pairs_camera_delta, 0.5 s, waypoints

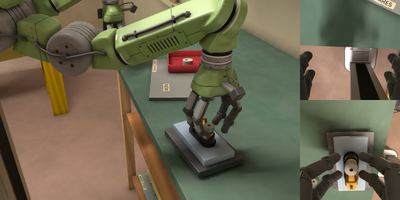R 135 58 699, 3 86 51, -92 22 -32, 30, tips 18 -23 146, 18 23 147, -18 24 147, -18 -23 147. L -127 -198 1142, 3 86 50, 30 47 -83, 126, tips 18 74 147, 18 -74 147, -18 -74 147, -18 74 147. Base. Camera 491, -3 -87 -50

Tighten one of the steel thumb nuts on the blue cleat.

R: position x=+12 y=+10 z=-18 rotation rx=+0.1 ry=+0.0 rz=+0.0 grip=-1 thumb thumb_x=+0 thumb_y=+0 thumb_z=+0 index index_x=+0 index_y=+0 index_z=+0 middle middle_x=+0 middle_y=-1 middle_z=+0 ring ring_x=+0 ring_y=+0 ring_z=-1 | L: position x=+0 y=+0 z=+0 rotation rx=-0.1 ry=+0.0 rz=+0.0 | base forward=+0 left=+0 turn_left=+0.0
